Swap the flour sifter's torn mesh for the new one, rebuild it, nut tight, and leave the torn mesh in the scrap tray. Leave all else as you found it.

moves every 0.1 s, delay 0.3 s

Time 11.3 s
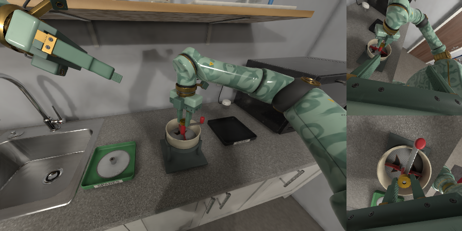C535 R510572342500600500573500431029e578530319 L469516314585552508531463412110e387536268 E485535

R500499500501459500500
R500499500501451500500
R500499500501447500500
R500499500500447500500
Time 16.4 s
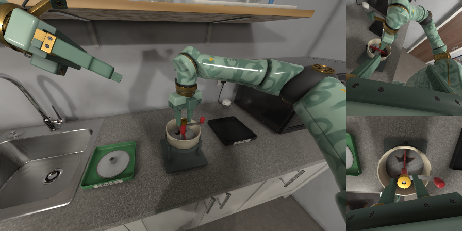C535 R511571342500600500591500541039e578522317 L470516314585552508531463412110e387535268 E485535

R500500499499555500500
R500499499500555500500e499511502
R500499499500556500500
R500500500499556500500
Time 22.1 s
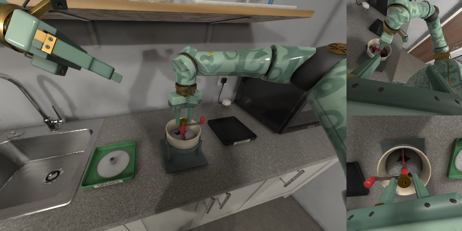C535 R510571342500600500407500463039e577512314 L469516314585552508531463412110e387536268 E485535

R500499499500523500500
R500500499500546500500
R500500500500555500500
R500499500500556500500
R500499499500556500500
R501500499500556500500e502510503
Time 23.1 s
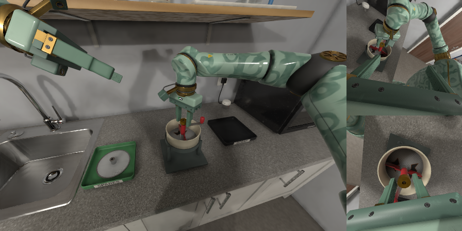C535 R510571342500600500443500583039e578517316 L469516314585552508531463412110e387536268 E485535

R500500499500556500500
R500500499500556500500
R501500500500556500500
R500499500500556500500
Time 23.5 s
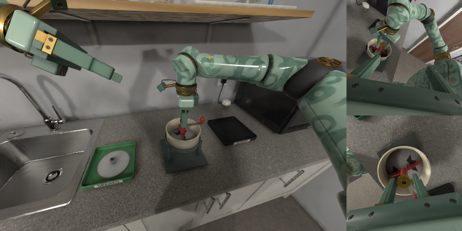C535 R510571342500600500511500599039e578519316 L469516314585552508531463412110e387536268 E485535

R500500499500556500500
R500499499500556500500
R500499499500556500500
R500500500500556500500
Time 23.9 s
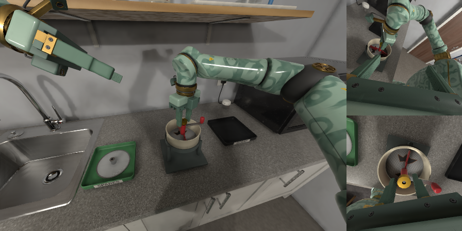C535 R510571342500600500586500550039e578522317 L469516314585552508531463412110e387536268 E485535

R500500500500555500500
R500500499499555500500
R500499499500556500500
R500499499500556500500
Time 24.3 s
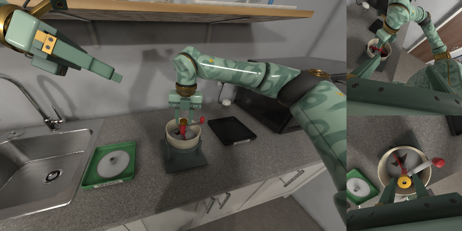C535 R510571342500600500598500481039e578525318 L469516314585552508531463412110e387536268 E485535

R500500499500556500500
R500500500499556500500
R500500500499555500500e498514502
R500499499500555500500
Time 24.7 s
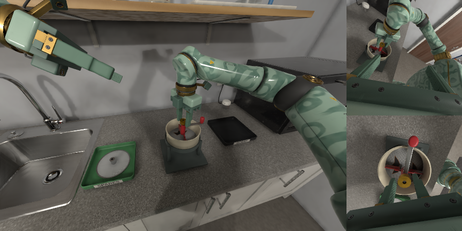C535 R510571342500600500544500410039e578530319 L469516314585552508531463412110e387536268 E485535

R501500499500556500500
R501500500500552500500
R500500500499533500500
hold
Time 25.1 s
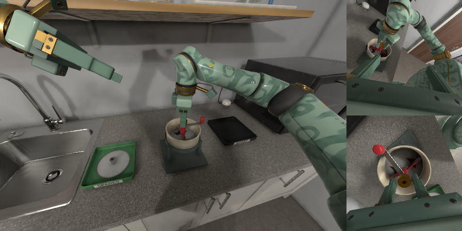C535 R510571342500600500474500404039e577534319 L469516314585552508531463412110e387536268 E485535

R500499499500502500500
hold
hold
R500500500500499500461
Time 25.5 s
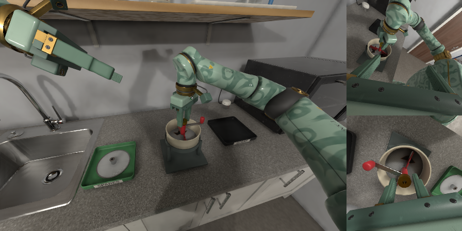C535 R510571342500600500438500421039e576537320 L469516314585552508531463412110e387536268 E485535

hold
hold
hold
R500499500500497500500
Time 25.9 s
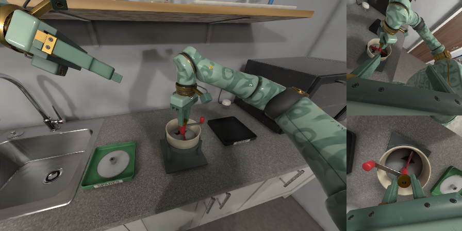C535 R510571342500600500439500421029e576537320 L469516314585552508531463412110e387536268 E485535

R500499500501477500500
R500499500501456500500
R500499500501446500500
R500499500501445500500
R501499500501444500500
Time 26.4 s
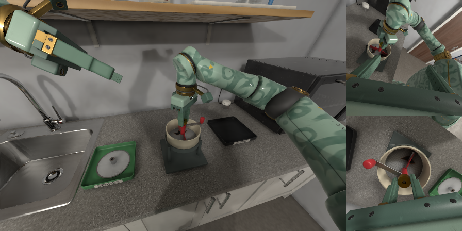C535 R510571342500600500449500414029e576536320 L469516314585552508531463412110e387536268 E485535

R500500500501444500500
R500500500501444500500
R500500500501444500500
R500500500501444500500
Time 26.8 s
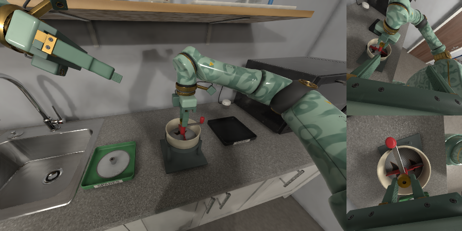C535 R510571342499600499527500404029e578531319 L469516314585552508531463412110e387536268 E485535

R500500500501444500500
R500500500501444500500
R500500500501444501500
R500500500501444501500
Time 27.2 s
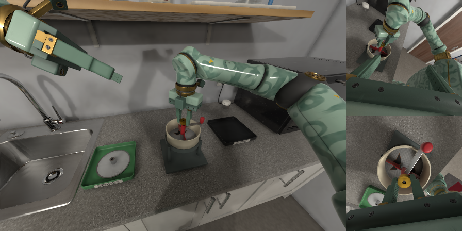C535 R510571342500600499589500455029e578526318 L469516314585552508531463412110e387536268 E485535

R500500500501444500500
R500500500500444500500
R500500500500445500500
R500500500500445500500
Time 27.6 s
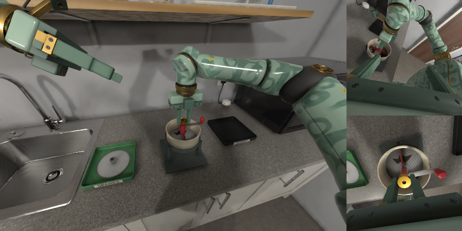C535 R510571342500600500594500535029e578522317 L469516314585552508531463412110e387536268 E485535

R500500500500444501500
R500500500500444501500
R500500500500444500500
R500500500500444500500
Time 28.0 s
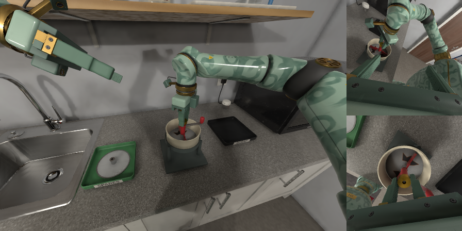C535 R510571342500600500529500596029e578518316 L469516314585552508531463412110e387536268 E485535

R500500500500444500500
R500500499500444500500
R500500499500444500500
R500500499500444500500
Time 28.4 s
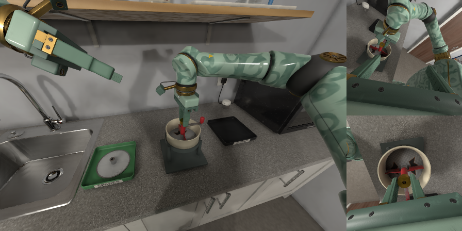C535 R510571342500600500459500591029e578516316 L469516314585552508531463412110e387536268 E485535

R500500499500444500500
R500500499500444500500
R500500499500448500500
R500500499500467500500
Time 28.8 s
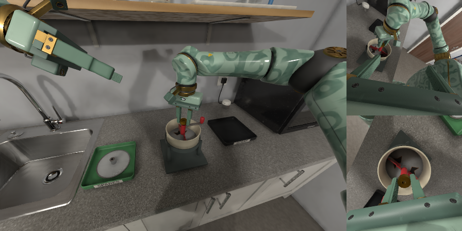C535 R511571342500600500405500532029e578514315 L469516314585552508531463412110e387536268 E485535

R500500499500487500500
hold
hold
R500500499500500501510
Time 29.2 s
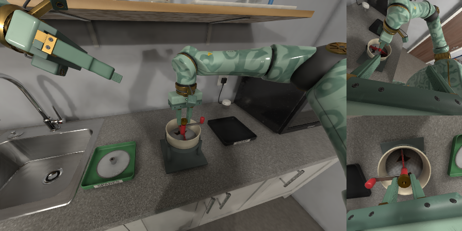C535 R510571342500600500407500464029e577512314 L469516314585552508531463412110e387536268 E485535

hold
hold
hold
R500499500500523500500
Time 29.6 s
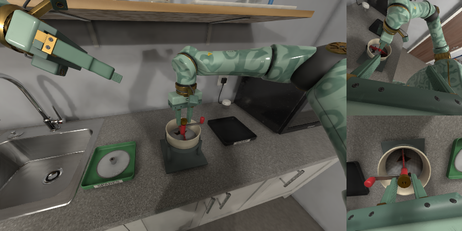C535 R510571342500600500408500462039e577512314 L469516314585552508531463412110e387536268 E485535

R500499500500546499500
R500500500500556499500
R500500499500556500500
R500499499500556501500e504509502
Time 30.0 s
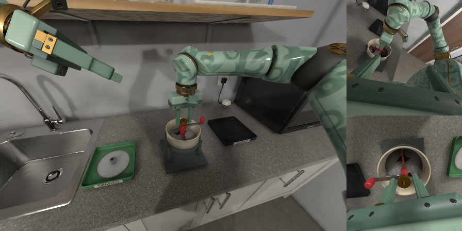C535 R510571342500600500404500473039e578513314 L469516314585552508531463412110e387536268 E485535

R501499500500556500500
R501500500500556500500
R500500499500555500500
R500499499500555500500
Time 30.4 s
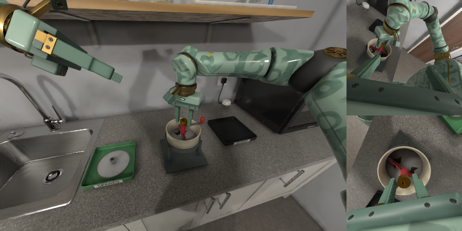C535 R510571342500600500421500561039e578515315 L469516314585552508531463412110e387535268 E485535

R500499500500556500500
R500500499500556500500
R500500499500556500500
R500499499500556500500
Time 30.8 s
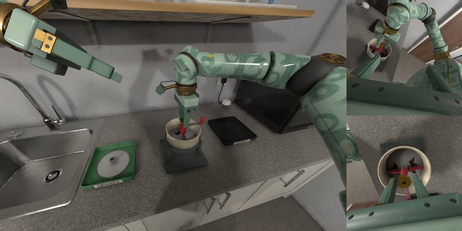C535 R510570342500600500490500600039e578518316 L470516314585552508531463412110e387535268 E485535

R500500500500556500500
R500500500500556500500
R501499500500556500500
R500499499500556500500
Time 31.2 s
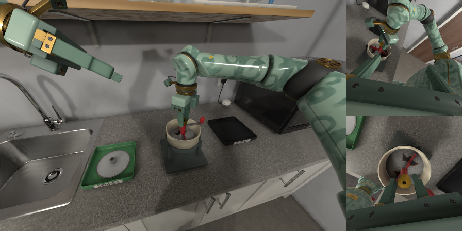C535 R510571342500600500567500575039e578520317 L470516314585552508531463412110e387535268 E485535

R500500499500555500500
R500500499500555500500e499513503
R500499499500556500500
R500500499499556500500
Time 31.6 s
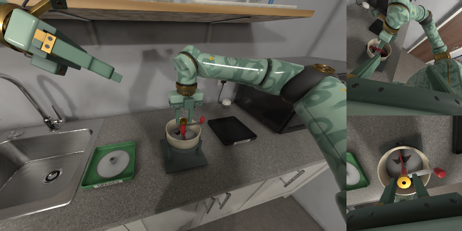C535 R510571342500600500600500502039e578523318 L469516314585552508531463412110e387535268 E485535

R500500500499556500500
R500499500500556500500
R500500499500555500500
R500500499500555500500
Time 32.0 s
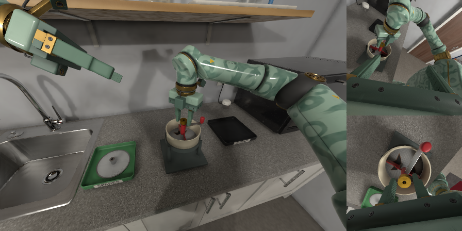C535 R510571342500600500576500435039e578528318 L469516314585552508531463412110e387535268 E485535

R500500499500556500500
R500499500499556500500
R500499500499552500500
R501500499500533500500
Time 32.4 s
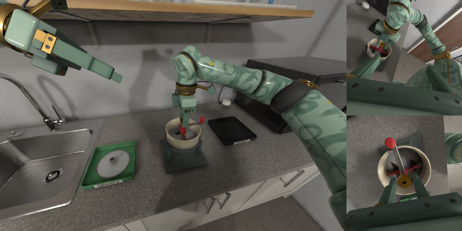C535 R510571342500600500494500400039e577533319 L469516314585552508531463412110e387535268 E485535

R501500499500512500500
hold
hold
R500499499500500500461
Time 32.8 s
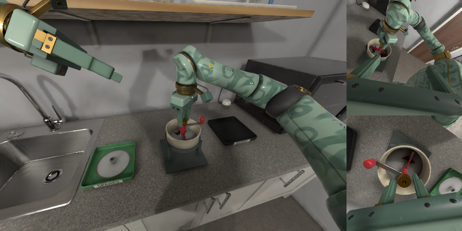C535 R510571342500600500440500420039e576535320 L469516314585552508531463412110e387535268 E485535

hold
R500500500
hold
R500500500500496500500
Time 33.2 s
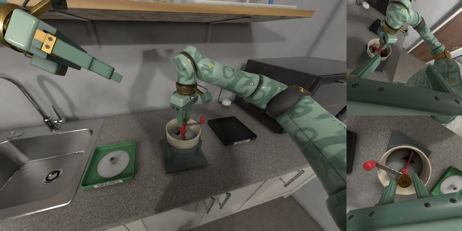C535 R510571342500600500439500421029e576535320 L469516314585552508531463412110e387535268 E485535

R500500500501477500500
R500499500501456500500
R500499500501446500500
R500499500501445500500
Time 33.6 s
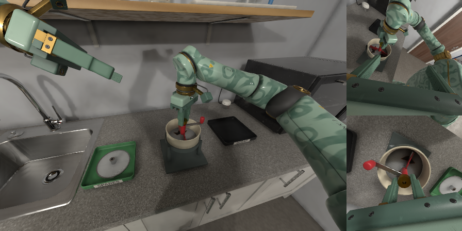C535 R510571342500600500443500418029e576535320 L469516314585552508531463412110e387535268 E485535

R500500500501445500500
R500500500501444500500
R500500500501444500500
R500500500501444500500
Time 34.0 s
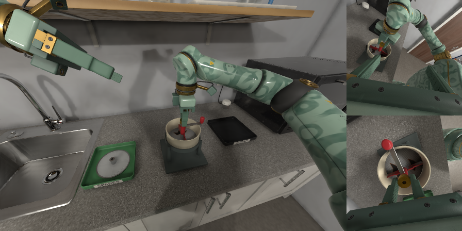C535 R510571342500600499527500404029e578530319 L469516314585552508531463412110e387536268 E485535

R500500500501444500500
R500500500501444500500
R500500500501445500500
R500500500500445500500
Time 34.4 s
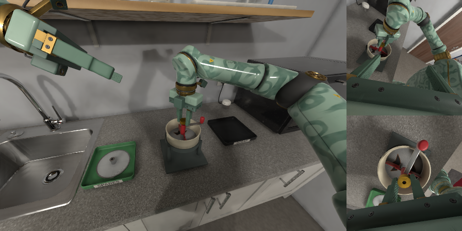C535 R510571342500600500589500455029e578525318 L469516314585552508531463412110e387536268 E485535

R500500500500444501500
R500500500500444501500
R500500500500444500500
R500500500500444500500
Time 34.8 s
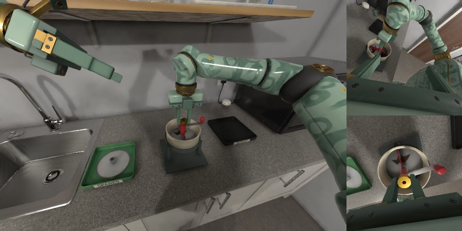C535 R510571342500600500594500534029e578521317 L469516314585552508531463412110e387536268 E485535

R500499500500445501500
R500499499500445501500
R500499499500444500500
R500498500501444500500
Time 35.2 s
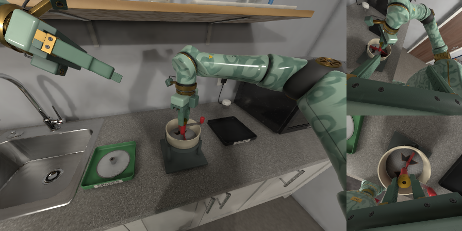C535 R510571342500600500548500588029e578519317 L469516314585552508531463412110e387536268 E485535

R500498499500444500500
R500498499500444500500
R500498499500445500500
R500498500500448500500
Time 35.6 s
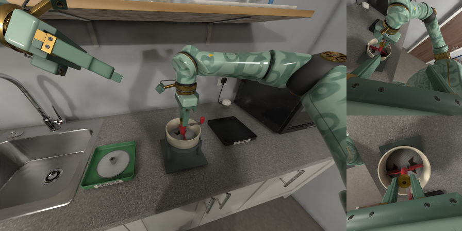C535 R510570342500600500469500595029e578516316 L469516314585552508531463412110e387535268 E485535

R500498500500467500500
R500499499500488500500
hold
hold
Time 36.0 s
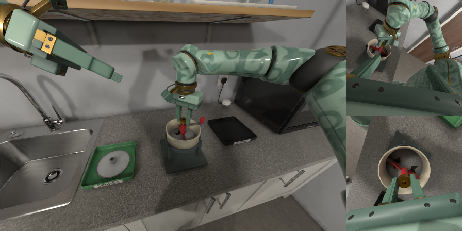C535 R510570342500600500411500545029e577513315 L469516314585552508531463412110e387535268 E485535

R500489500
R501478500
R504472502
R509473505500503500500 L501500500500500501494
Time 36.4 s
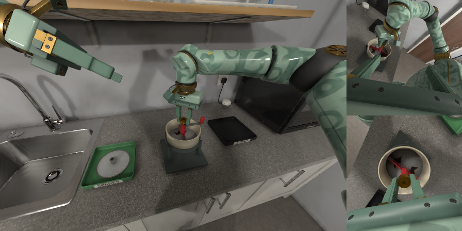C535 R510568342500600500410500543029e577512314 L469516314585552508531463412110e387535268 E485535

R518483513500513500500 L507507504501501503500
R527495521500522500500 L516515509502502507488
R534505527500527500500 L525525515503504511500
R538510530500529500500 L531532519503505514488
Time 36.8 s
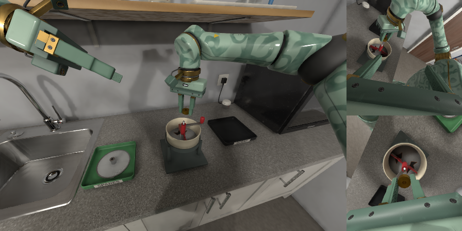C535 R513558344500600500412500547029e578508313 L470516314585552508531464412104e388535269 E485535

R537516529500530500500 L534535521504505516500
R532520525501529500500 L534535522505504516488
R523528518501527500500 L534535522505504516500
R516536512500526500500 L533535522504505516489
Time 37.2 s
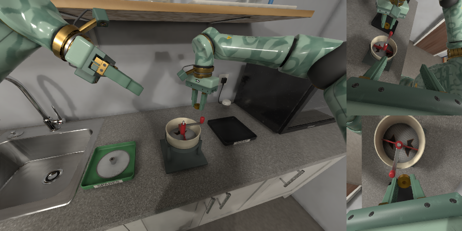C535 R529562357500600499442500581029e586512311 L482530322573568505530474408080e398531277 E485535

R513543510500527500500 L533535522504505516500
R513547510501529500500 L533534522505505516488
R512549510501530500500 L533534522505505516500
R512549509500530500500 L532532521505504515495
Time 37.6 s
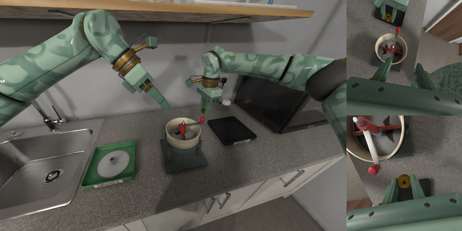C535 R538577363500600499478500598029e590521313 L497545332556583504528486405057e416526285 E485535

R511549508500530500500 L525525517504503512500
R510547508500528500500 L517517511503502509500
R506542505501518500500 L508508505
R502536502501507500500
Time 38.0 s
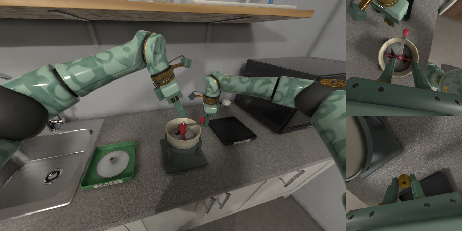C535 R543599367500600499523500597029e591533314 L509558340537593506523497403040e437523289 E485535

R500526500 L500499500501500500500
R500516499
R500507499
R499501499500500500500
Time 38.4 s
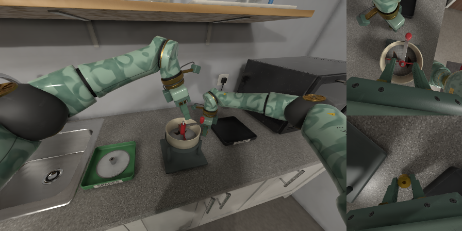C535 R545614369500600500538500592029e590540315 L512561342533594507523499403040e442523289 E485535

hold
hold
R500500500500500500514
hold
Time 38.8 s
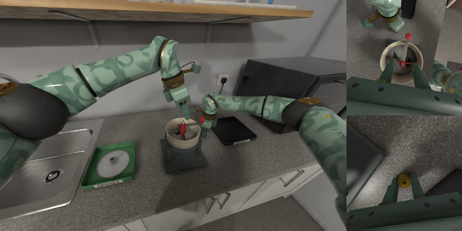C535 R545617369500600500538500592029e590542316 L512560342533594508522500403040e442523289 E485535

hold
hold
R500497499 L499501499
R500489499 L499511499
R501478499 L498523499
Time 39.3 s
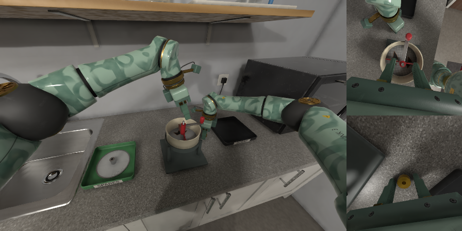C535 R545617369500600500538500592043e590542315 L512560342533594507522500403040e442523289 E485535

R504468499500501500500 L498531499
R506463498501505501497 L499534499
R508465498504516503500 L500528499
R509470498507528505497 L500519499500500500460
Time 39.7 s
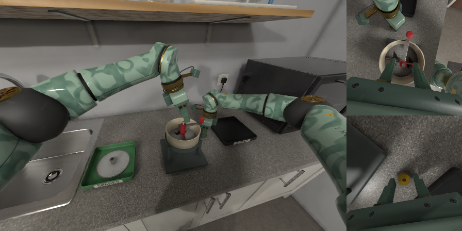C535 R545611369500600500538500592043e591538315 L511567342533594507522500403040e440528290 E485535

R511474498508534506500 L500509499
R512474498509535506497
R514474498509535506500
R515474498508535506500
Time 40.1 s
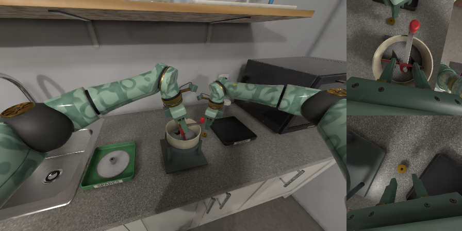C535 R548597368496600508564496577037e600534310 L511578342533594507522500403040e439533290 E485535

R515475498508535506500
R515477498508533505497
R512482498506526504500
R508487498504518503500
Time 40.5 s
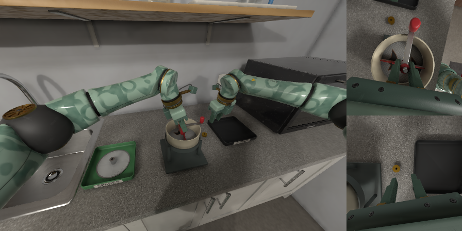C535 R554586368495597524594496535034e609533303 L511578342533594507522500403019e438533291 E485535

R504493499502510502500
hold
hold
hold
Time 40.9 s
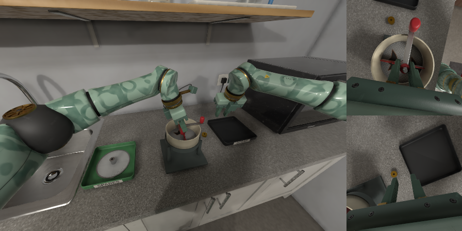C535 R559579367499595532600500503031e612532300 L511578342533594507522500403019e439533291 E485535

hold
L500499499
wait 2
L500487499
L500474499
L500462499
